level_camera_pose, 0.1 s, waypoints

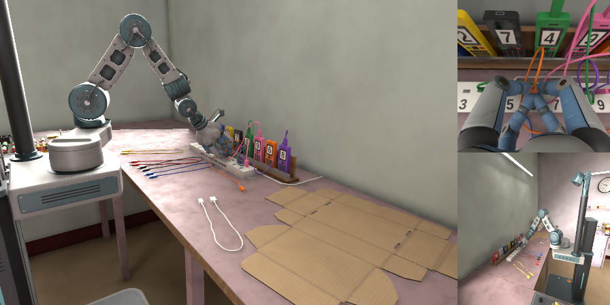R -15 365 1172, 53 78 34, -6 43 -90, 9, tips 0 -19 155, 19 0 156, 0 9 152, -7 0 151. Base. Camera 416, 0 30 95, 100 -1 0
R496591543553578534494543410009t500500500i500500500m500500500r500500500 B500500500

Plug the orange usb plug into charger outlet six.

R496595543552579533493542410000t500533477i453500458m500463465r536500466 B499500500
